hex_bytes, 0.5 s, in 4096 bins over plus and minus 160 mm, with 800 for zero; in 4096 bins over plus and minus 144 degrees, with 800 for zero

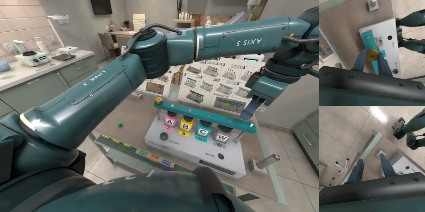R 443 252 89, 0 100 0, -88 0 -48, 43. L 273 238 226, 0 100 0, -78 0 -62, 29. Base. Camera 476, 0 68 73, 100 0 0

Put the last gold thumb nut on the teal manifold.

8008008008008008009C6800800800800800800D1280063E800
